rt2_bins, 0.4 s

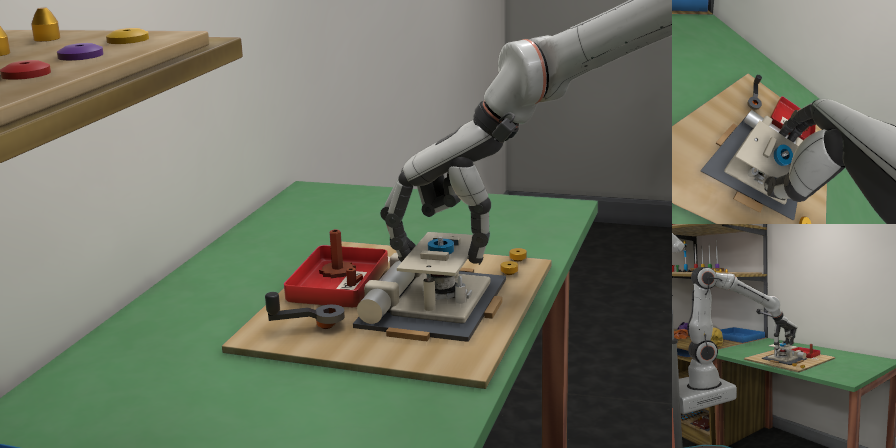R 586 0 101, -2 1 -100, 98 19 -1, 81, tips 21 15 177, 33 117 178, 9 117 178, -15 60 80, -31 60 72. Base. Camera -66 1254 659, 52 -78 -34, -84 -53 -6

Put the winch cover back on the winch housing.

0 128 128 126 128 128 128 132 128 128 128 128 128 128 128 128 128 128 128 128 128 128 128 128 128 128
